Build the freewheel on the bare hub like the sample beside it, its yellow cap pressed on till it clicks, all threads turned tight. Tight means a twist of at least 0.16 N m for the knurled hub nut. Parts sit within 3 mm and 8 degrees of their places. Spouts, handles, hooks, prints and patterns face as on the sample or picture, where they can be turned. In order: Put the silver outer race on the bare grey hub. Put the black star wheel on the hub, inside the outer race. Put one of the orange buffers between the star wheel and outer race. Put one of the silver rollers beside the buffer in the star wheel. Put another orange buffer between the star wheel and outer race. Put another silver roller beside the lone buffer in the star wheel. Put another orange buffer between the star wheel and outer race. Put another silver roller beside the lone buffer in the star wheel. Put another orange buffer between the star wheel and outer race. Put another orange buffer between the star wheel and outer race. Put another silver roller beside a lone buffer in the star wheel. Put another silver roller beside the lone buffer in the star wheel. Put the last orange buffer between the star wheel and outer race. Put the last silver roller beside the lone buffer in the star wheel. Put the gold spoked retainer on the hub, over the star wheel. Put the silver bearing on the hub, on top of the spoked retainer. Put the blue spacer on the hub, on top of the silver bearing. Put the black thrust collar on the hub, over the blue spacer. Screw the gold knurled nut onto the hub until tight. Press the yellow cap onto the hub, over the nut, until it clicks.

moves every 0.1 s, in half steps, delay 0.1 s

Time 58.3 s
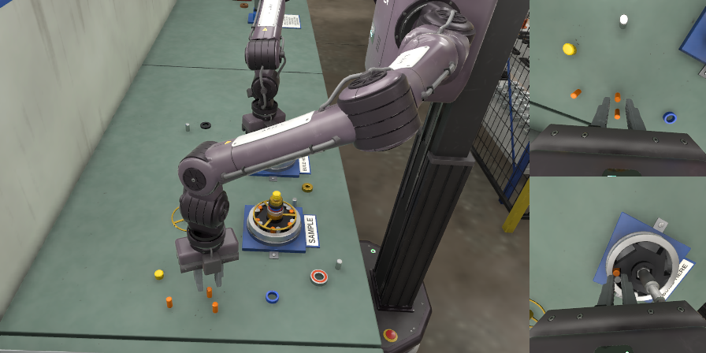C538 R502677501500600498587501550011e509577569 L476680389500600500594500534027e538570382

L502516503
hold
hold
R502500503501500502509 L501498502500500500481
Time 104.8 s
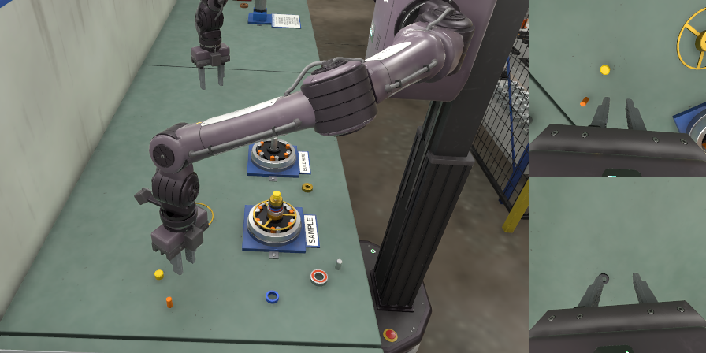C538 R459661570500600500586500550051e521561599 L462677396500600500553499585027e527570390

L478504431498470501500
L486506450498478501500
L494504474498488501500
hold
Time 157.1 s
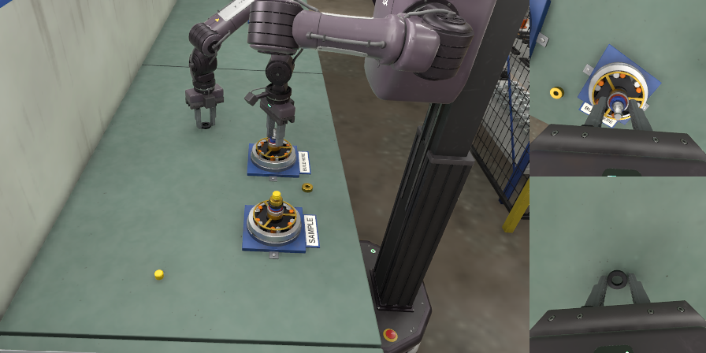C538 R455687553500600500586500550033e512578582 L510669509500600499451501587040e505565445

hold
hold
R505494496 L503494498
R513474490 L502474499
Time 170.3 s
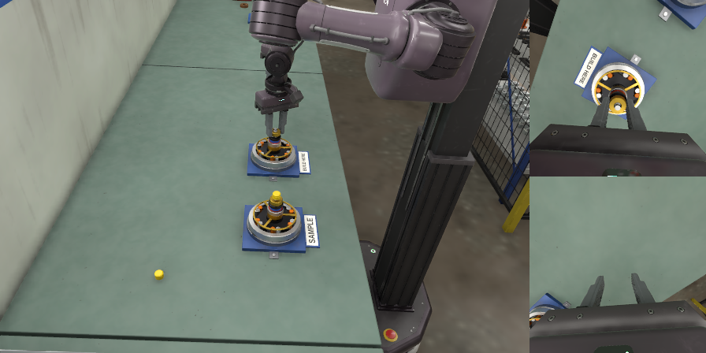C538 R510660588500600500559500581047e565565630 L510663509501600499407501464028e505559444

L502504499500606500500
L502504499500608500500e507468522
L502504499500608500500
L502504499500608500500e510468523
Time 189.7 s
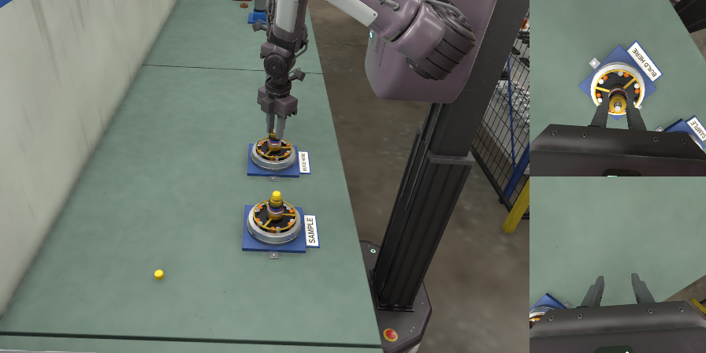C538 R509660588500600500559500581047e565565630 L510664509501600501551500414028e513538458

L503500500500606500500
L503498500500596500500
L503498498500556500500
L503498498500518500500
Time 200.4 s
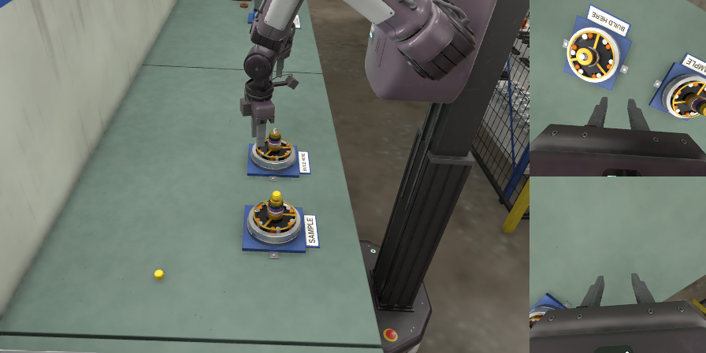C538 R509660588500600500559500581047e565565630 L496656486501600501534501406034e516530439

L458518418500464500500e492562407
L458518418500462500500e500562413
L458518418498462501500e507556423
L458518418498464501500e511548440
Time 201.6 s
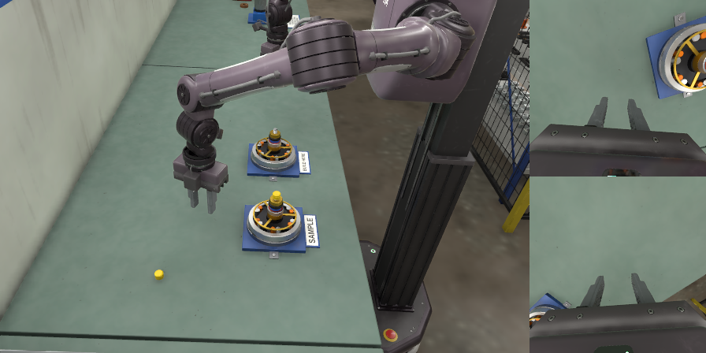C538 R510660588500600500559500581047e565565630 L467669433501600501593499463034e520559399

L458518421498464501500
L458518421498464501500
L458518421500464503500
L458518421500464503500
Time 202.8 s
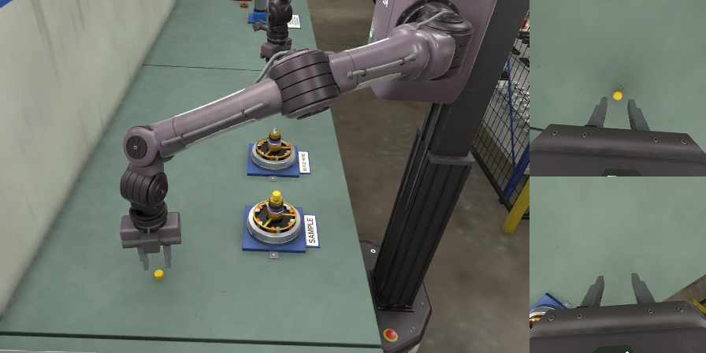C538 R510660588499600500559500581047e565565630 L448678399500600500599500516034e515573405

L501520502
L501534502
L502538503
L502532503
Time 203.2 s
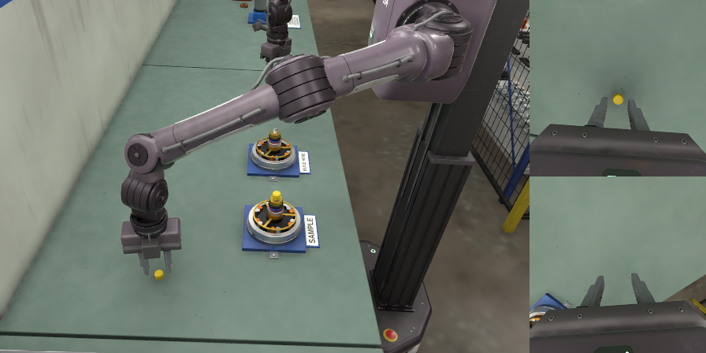C538 R509660588500600500559500581047e565565630 L448685400500600500599500516034e514577408

L504518502
hold
hold
L503496500500500500466
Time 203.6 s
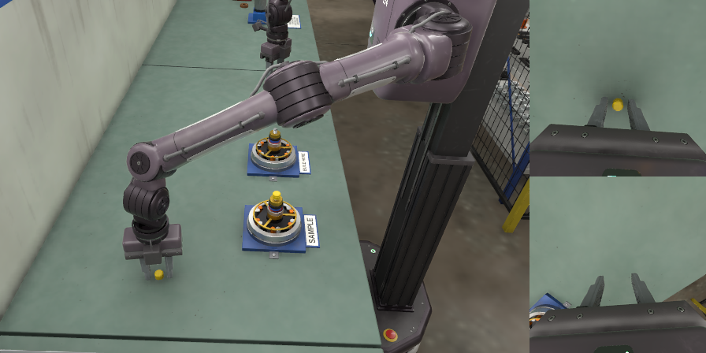C538 R510660588500600500559500581047e565565630 L448687400500600500599500516034e514579409

hold
L503498500
hold
hold
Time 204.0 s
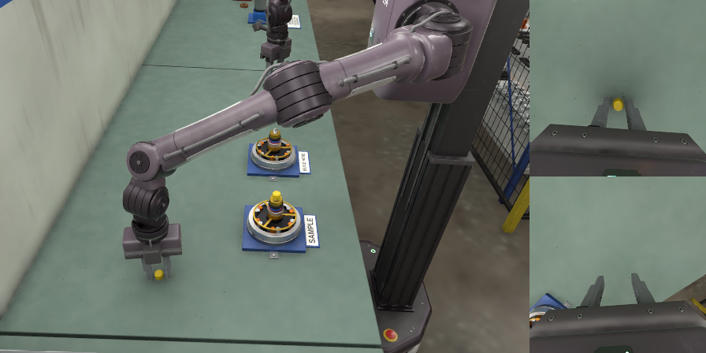C538 R509660588500600500559500581047e565565630 L448687400500600500599500516018e514579409

hold
L505494503
L510476513
L520460528
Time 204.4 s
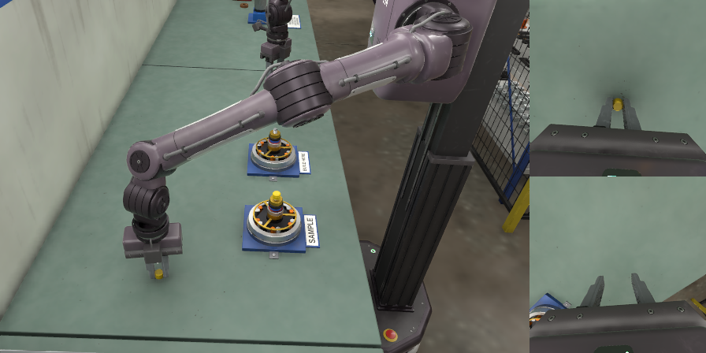C538 R509660588500600500559500581047e565565630 L448685401500600500599500516017e515577407

L533456551
L544460572
L550466583
L550472585
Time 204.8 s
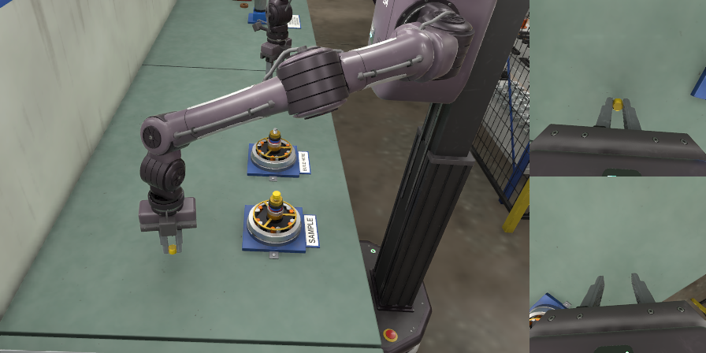C538 R510660588500600500559500581047e565565630 L455677413500600500599500516017e518570401

L550476585
L550478585
L550478585
L550476585
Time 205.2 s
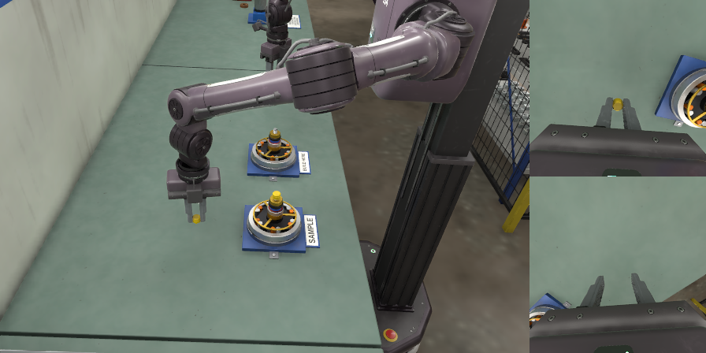C538 R510660588500600500559500581047e565565630 L466672432500600500599500516017e521566398

L550476585
L550476585e486488518
L550476585e483488524
L550476585e478492533
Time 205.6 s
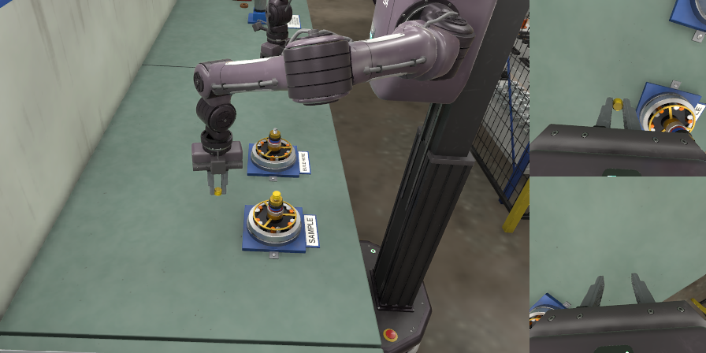C538 R510660588500600500559500581047e565565630 L478667453500600500599500516017e518563401

L552476584e476494537
L552478584e476496537
L550478583e475496543
L549476584e472496555
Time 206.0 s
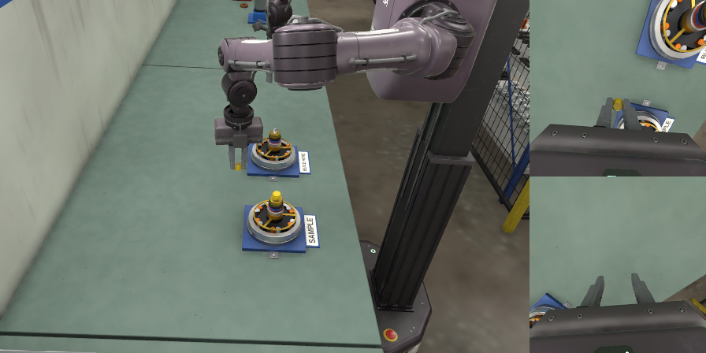C538 R510660588500600500559500581047e565565630 L487662470500600500599500516017e515562407

L550476585e473494560
L550478585e475478568
L550478583e478472576
L550476583
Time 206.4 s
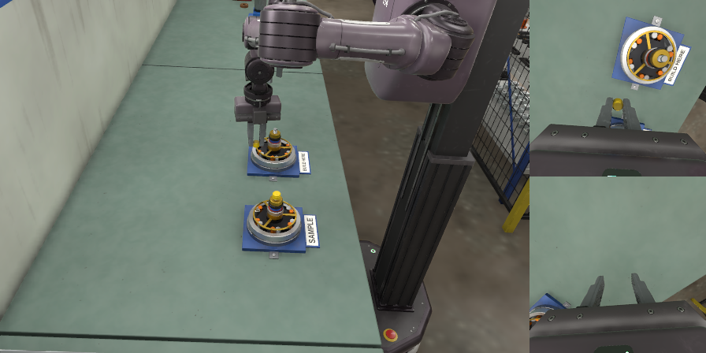C538 R509660588499600500559500581047e565565630 L499657491500600499599500516017e508558424

L550482583
L544492575e491482579
L532506554e495484565
L520516532e497502541
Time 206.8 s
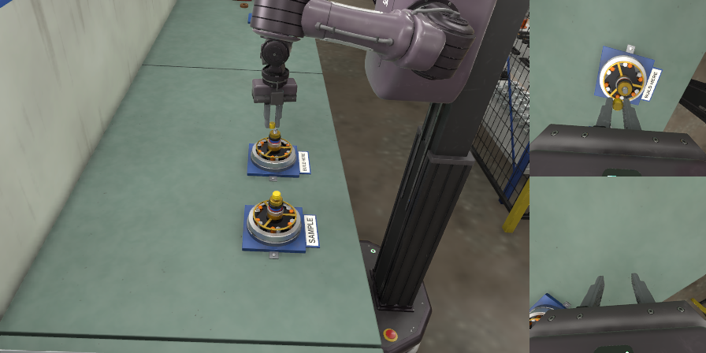C538 R510660588500600500559500581047e565565630 L508655506500600499599500516017e506556437

L511512514
hold
hold
hold
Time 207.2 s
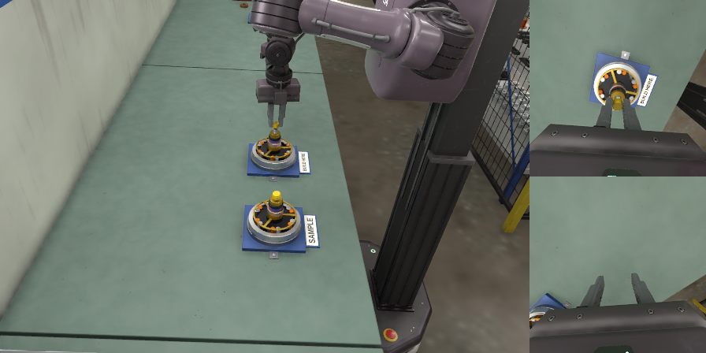C538 R509660588500600500559500581047e565565630 L510657509500600500599500516017e506556443

L503502498
L503506498
L503512498
L503516498
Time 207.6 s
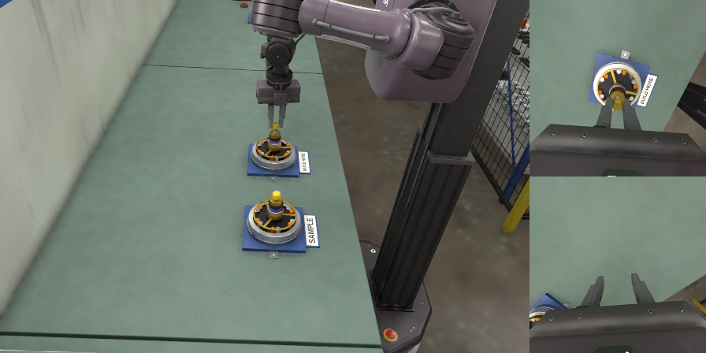C538 R510660588500600500559500581047e565565630 L510658509500600500599500516017e506556443

L502520499
L502522499
L502520499
L503526498
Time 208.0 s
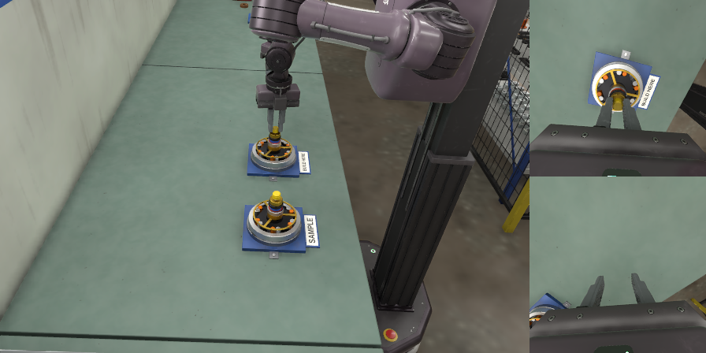C538 R510660588499600500559500581047e565565630 L510661509500600500599500516017e505558443

L503528498
hold
hold
hold
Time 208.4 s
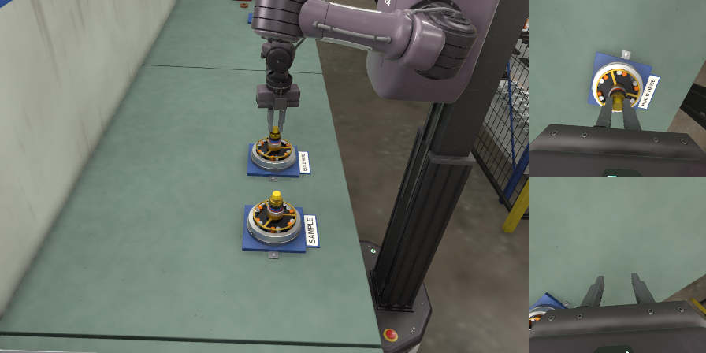C538 R510660588499600500559500581047e564565630 L510661509500600500599500516017e505559444

L503516498
L503504498
L503498498
L503496498
hold
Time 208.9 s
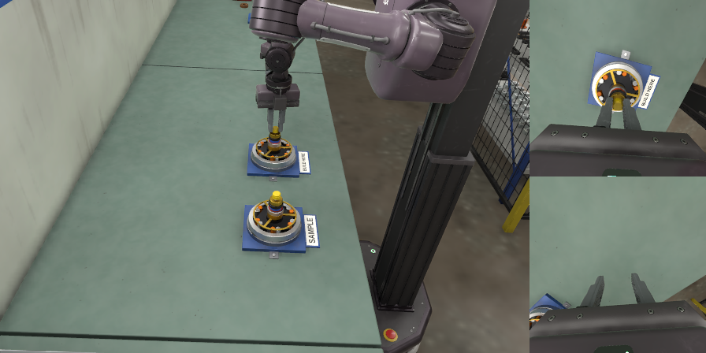C538 R509661589500600500559500581047e565565630 L510661509501600500599499516017e505559443

hold
hold
hold
L503498498
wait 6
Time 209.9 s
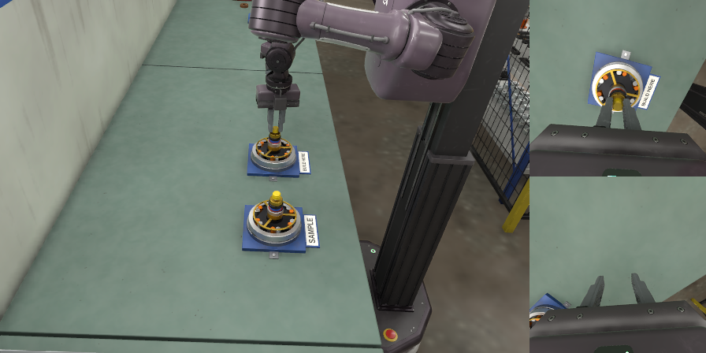C538 R509660588500600500559500581047e565565630 L510661509500600500599500516017e505559443

hold
L503498498500500500516
hold
hold
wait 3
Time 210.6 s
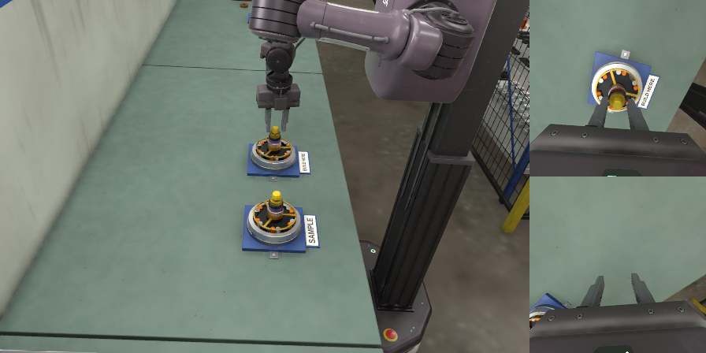C538 R510660588500600500559500581047e565565630 L510661509500600500599500516033e505558443

L499494498
L502474499
L505450496500498500540
L510432490500498500540e510454484
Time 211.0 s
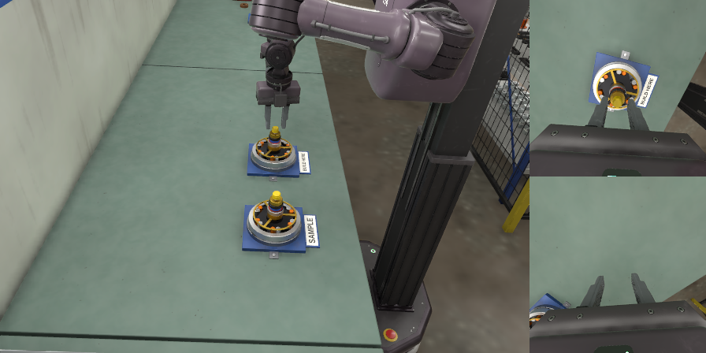C538 R509660588500600500559500581047e565565630 L510657509500600500599500516033e506557443

L519422482500500500540e519434482
L532426470500500500540e522438473
L543434461500500500540
L548442454500500500531e525458460
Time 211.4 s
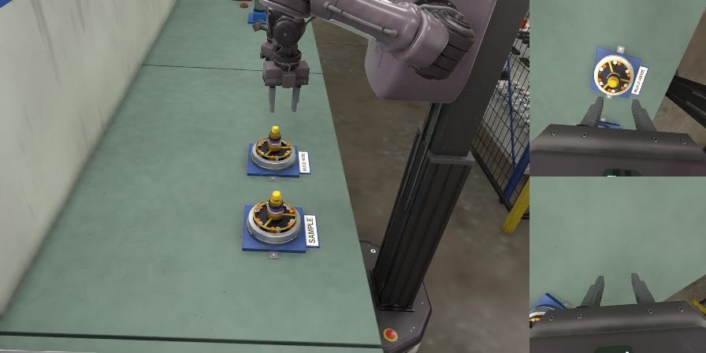C538 R510660588500600500559500581047e565565630 L516639504500600500599500517063e510543435

L546452456e530450464
L538462465e526462472
L529474475
L516488488
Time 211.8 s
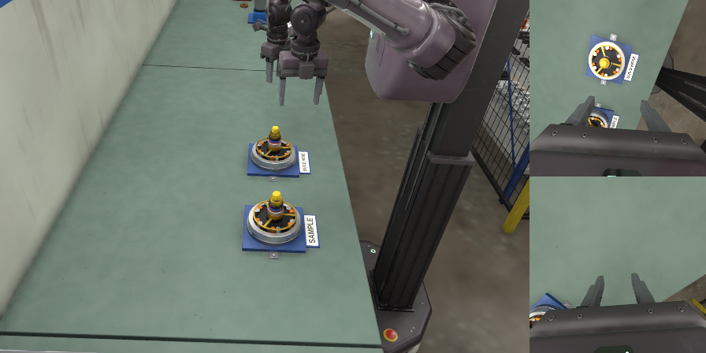C538 R510660588500600500559500581047e565565630 L524631496500600500599500517080e515535427

L505496496
hold
hold
hold
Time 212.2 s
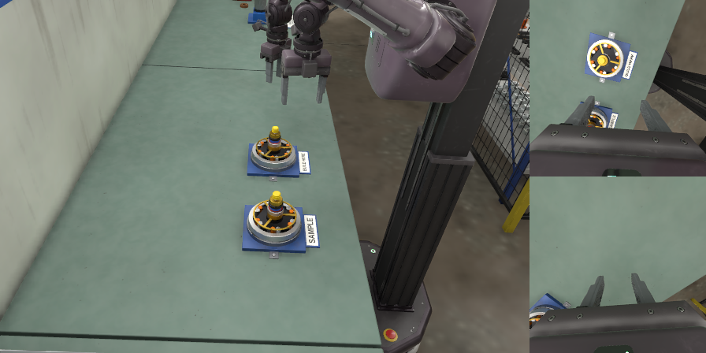C538 R509660588500600500559500581047e565565630 L524630496500600500599500517080e516535427

hold
hold
hold
hold
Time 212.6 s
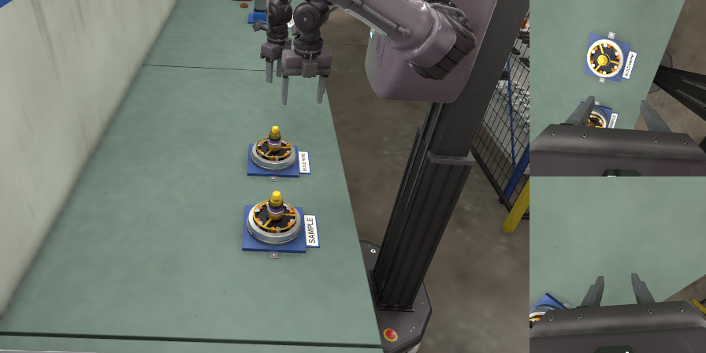C538 R510660588500600500559500581047e565565630 L524630496500600500599500517080e516535427

hold
hold
hold
hold
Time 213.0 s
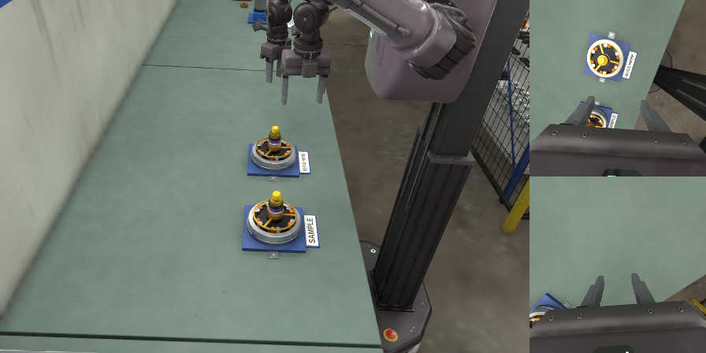C538 R510660588500600500559500581047e565565630 L524630496500600500599500517080e516535427

done
